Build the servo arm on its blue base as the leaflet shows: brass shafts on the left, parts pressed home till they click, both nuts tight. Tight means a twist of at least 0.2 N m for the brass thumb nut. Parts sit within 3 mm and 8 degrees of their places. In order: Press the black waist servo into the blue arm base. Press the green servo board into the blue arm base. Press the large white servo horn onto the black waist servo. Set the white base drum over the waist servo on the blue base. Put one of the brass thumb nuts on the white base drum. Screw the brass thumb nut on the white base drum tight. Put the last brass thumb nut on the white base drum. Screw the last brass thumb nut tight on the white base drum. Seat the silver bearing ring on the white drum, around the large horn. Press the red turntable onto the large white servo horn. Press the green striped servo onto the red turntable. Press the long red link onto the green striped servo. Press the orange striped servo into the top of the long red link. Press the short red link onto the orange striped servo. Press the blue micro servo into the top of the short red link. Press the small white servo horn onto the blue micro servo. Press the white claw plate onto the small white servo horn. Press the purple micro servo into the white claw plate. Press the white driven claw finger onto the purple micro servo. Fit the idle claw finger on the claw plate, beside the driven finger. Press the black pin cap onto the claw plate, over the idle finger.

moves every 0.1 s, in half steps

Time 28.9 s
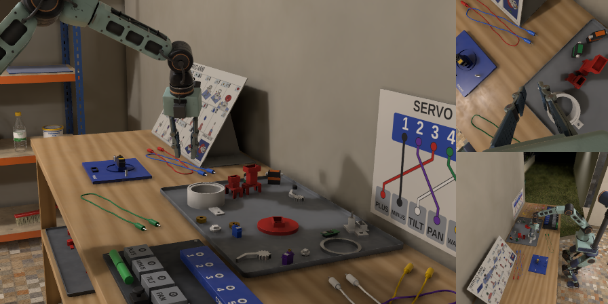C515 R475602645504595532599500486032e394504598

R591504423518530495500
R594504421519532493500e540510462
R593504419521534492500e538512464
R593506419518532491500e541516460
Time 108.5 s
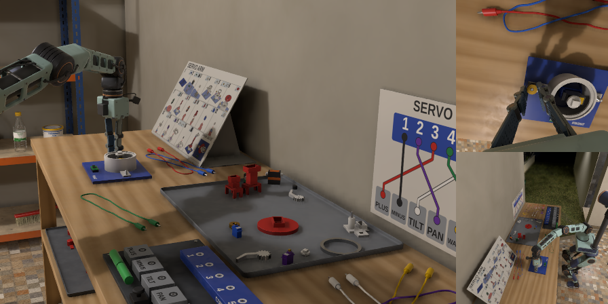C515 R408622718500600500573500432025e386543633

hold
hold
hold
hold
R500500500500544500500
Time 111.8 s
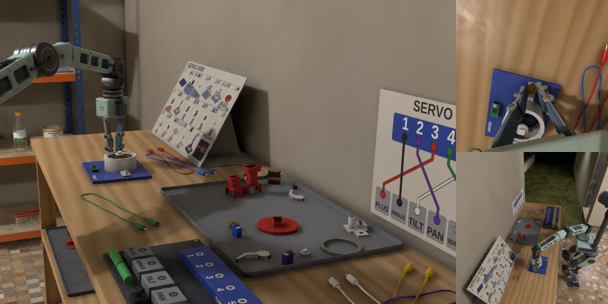C515 R408623718500600500566500575024e375541638

R503500501499552498500
R503500501501542497500
R500500500500492500500
hold
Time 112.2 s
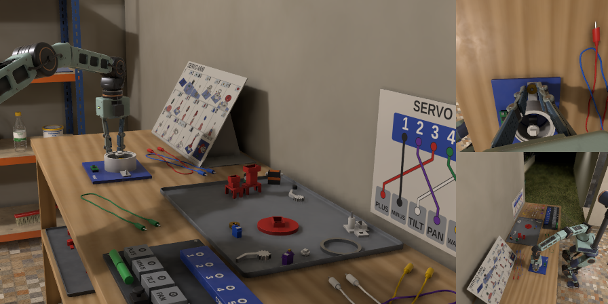C515 R408623718500600500579500561025e374542638

hold
hold
hold
R500500500500502500500
R500500500502506499500
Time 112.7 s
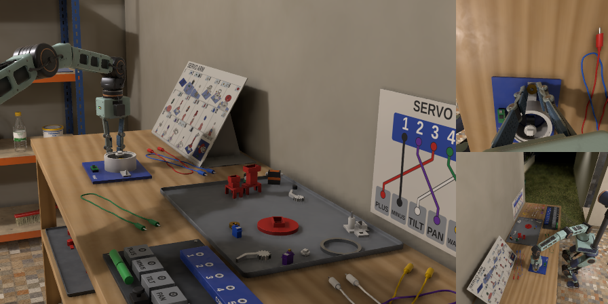C515 R408623718500600499577500563024e374542638

hold
R500500500500504500500
hold
hold
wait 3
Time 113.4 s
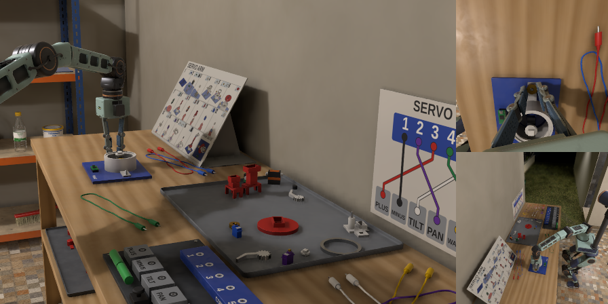C515 R408623718500600500578500562024e374541638

R500500500500508500500
R500500500500512500500
hold
hold
hold
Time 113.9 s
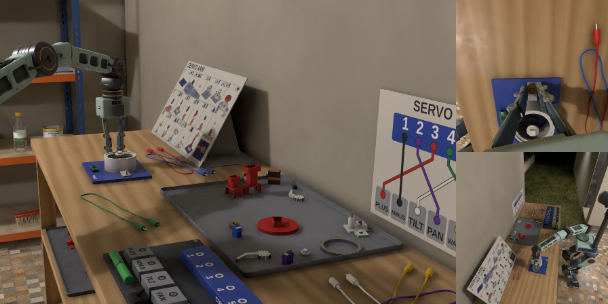C515 R408623718500600500581500559024e374541638

R500500500500504500510
R500500500500504500509
hold
hold
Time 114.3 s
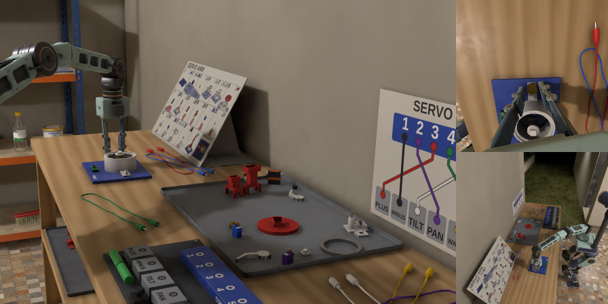C515 R408623718500600500582500558033e374541638

R502488499
R503466498
R512446485500498500500
R527438464500492500500
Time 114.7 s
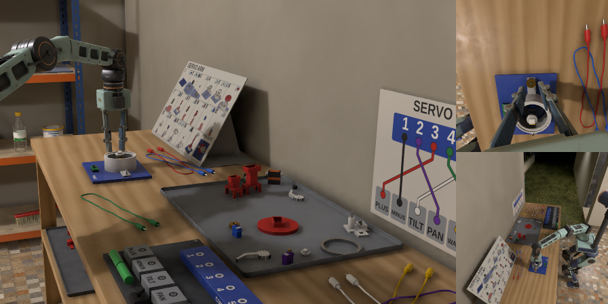C515 R410614715500600500581500559033e374538636

R542440440500486500500
R555448419501478502500
R566460406498474501500
R571470400498470501500
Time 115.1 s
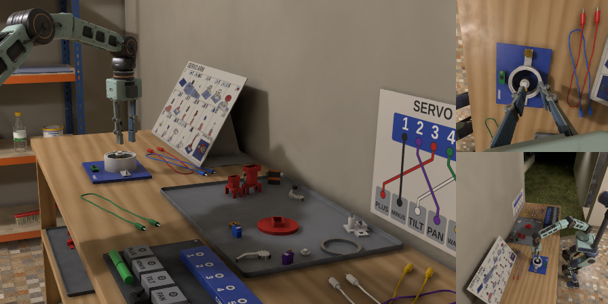C515 R423604698500600500570500571033e377520625

R570478401498466501503
R572484397500464500500
R572488397500464500504
R573492396498460501500
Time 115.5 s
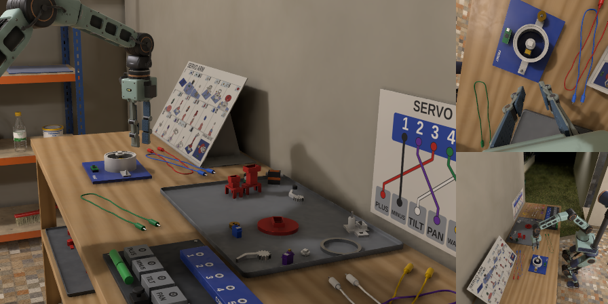C515 R438601675500600501548499588038e383508612

R573496399498460501500
R572498397498458501500
R572500397500458500503
R571502400500458500500
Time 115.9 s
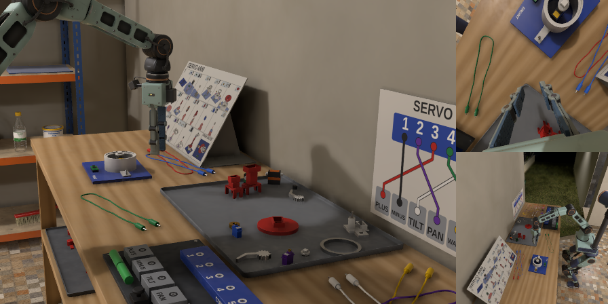C515 R454601653500600501518499598041e390503601

R571504400498458501500
R571506400498458501500
R572508397500458500500
R572510397500458500500
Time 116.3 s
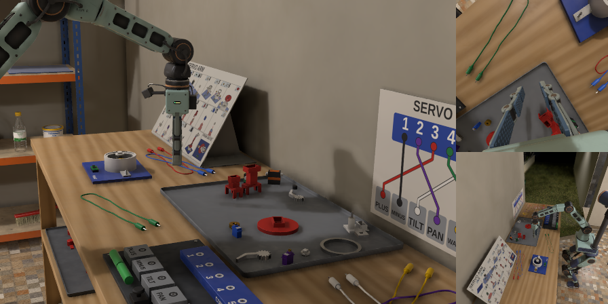C515 R470602631499600500487499599041e398503590

R572510397499460498500
R571512400500462500500
R571514400500464500500
R573518399500466500500
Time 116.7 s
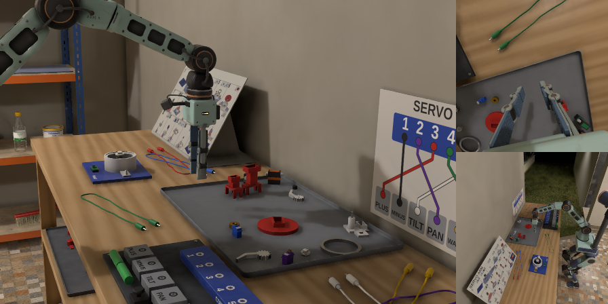C515 R486605609499600500459500591041e407506581

R571520400499466498500
R571524403499470498500
R567526407502474499500
R560528416502480499500
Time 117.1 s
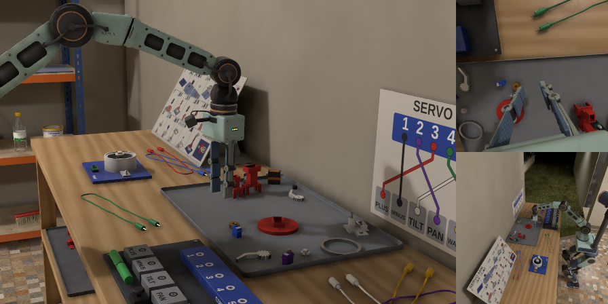C515 R501610588499600501441499581041e418515571

R546528435499488498500
R533530455
R517526475
R507520488
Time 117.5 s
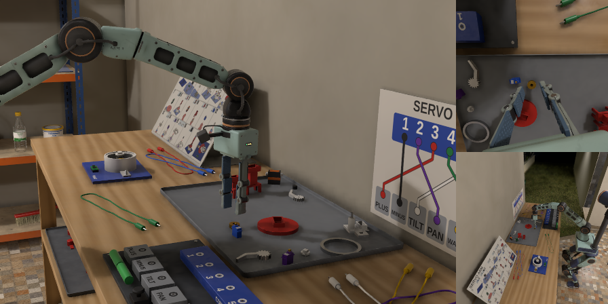C515 R507616579500600500438500578041e424522566

R502512499
hold
hold
R500500500
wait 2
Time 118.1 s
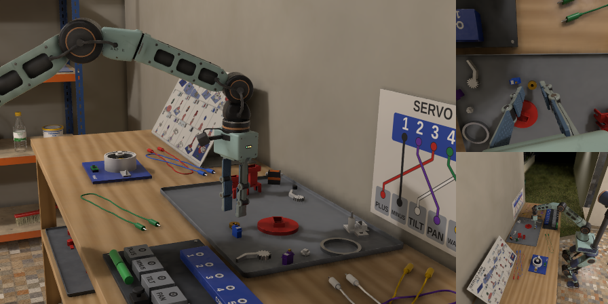C515 R507617579500600500438500579041e424522566

R501514502
R502526503
R504534502
R503530501
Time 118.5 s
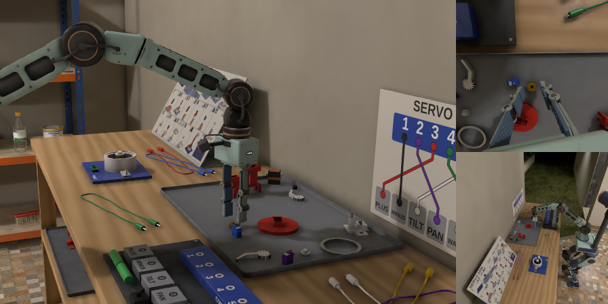C515 R508622579500600500438500579041e425525567

R500524500
R500516500
hold
R500502500
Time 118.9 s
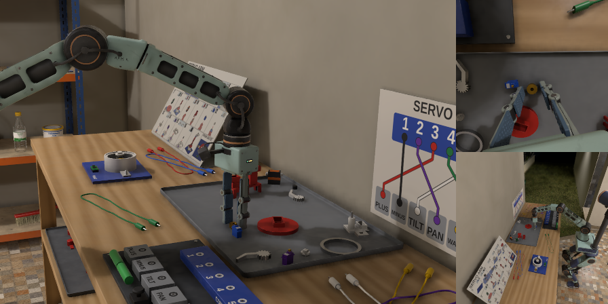C515 R508626579500600500438500579041e426526567

R500500500500498500460
hold
hold
hold
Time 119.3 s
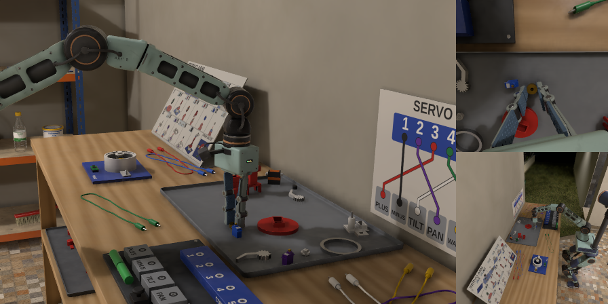C515 R508626579500600500437500578025e426526567

hold
hold
hold
hold
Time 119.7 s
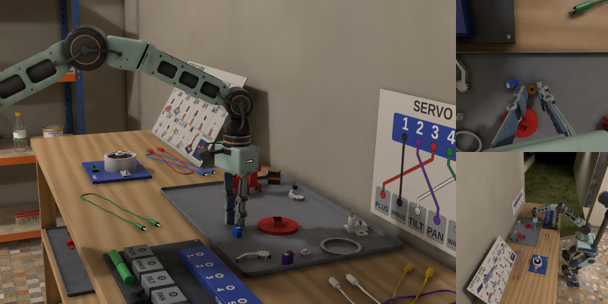C515 R508626579500600500437500578025e426526567

R496480505
R488462515
R470458536500492500500
R453466556501480502500
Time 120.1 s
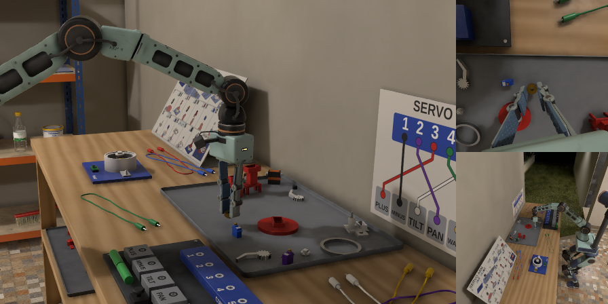C515 R503619585500600500434500575025e423521568

R437470576501466502500
R426474588500454500500
R422478590500446500500
R421480591501440502500
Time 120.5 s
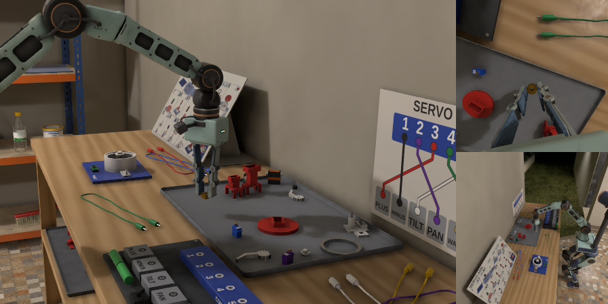C515 R487614603501600500412501547025e413510573

R422484590499436503500
R423486592499434503500
R425488591501434502500
R426488588501432502500
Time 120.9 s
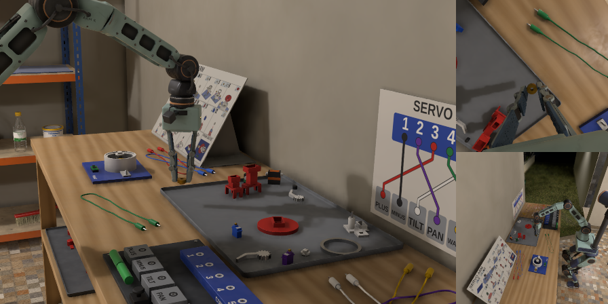C515 R471611623500600500400500499025e406504577

R425490586501432502500
R423492587501434502500
R424492589501434502500
R423494592501432502500
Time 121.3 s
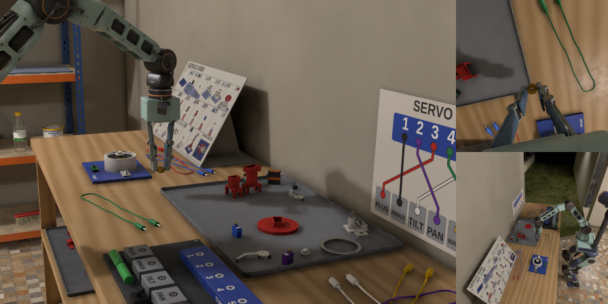C515 R454609642500600500413500451025e402502582

R422498593501434502500
R422500593503438501500
R422502593503444501500
R424504589502448499500
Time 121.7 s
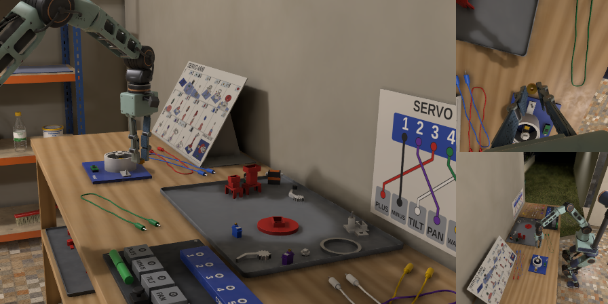C515 R437609662500600500444500417025e399504590

R432510579500458500500
R440516569501468502500
R457522551503482501500
R473524532
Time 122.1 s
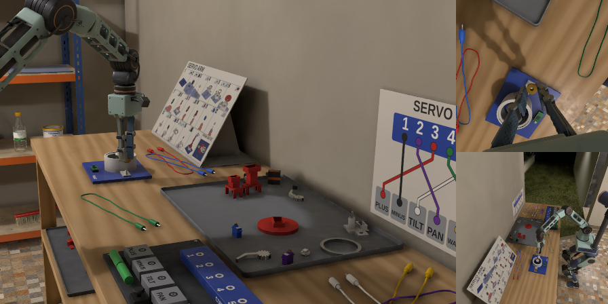C515 R425613676500600500462500408025e398508599

R488520515
R498516504
hold
hold
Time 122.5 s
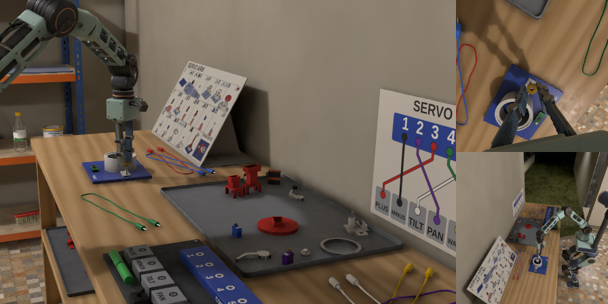C515 R425616677500600501461501408025e398510601

hold
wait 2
R501504502
R503510501497500499500
R503512501
